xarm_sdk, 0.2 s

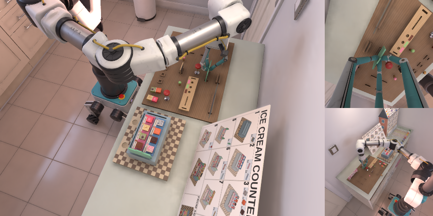R 632 -34 932, 0 1 -100, -100 -9 0, 2, tips 0 -7 200, 5 5 199, -5 5 199. Base. Camera 695 -618 1615, -22 43 -88, 92 39 -4
arm.set_servo_cartesian([632.3, -33.7, 931.8, -179.8, 0.5, -85.0])
arm.set_gripper_position(8)
arm.move_thumb(0.0, -7.4, 199.8)
arm.move_index(4.6, 5.1, 199.0)
arm.move_middle(-5.4, 5.0, 199.4)
base.move(0.0, 0.0, 0.0)

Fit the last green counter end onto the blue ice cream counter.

arm.set_servo_cartesian([628.3, -44.5, 966.6, -179.9, 0.6, -80.5])
arm.set_gripper_position(0)
arm.move_thumb(0.0, 1.7, 196.5)
arm.move_index(-3.7, -1.6, 195.5)
arm.move_middle(2.0, -1.3, 195.6)
base.move(0.0, -0.1, 0.0)
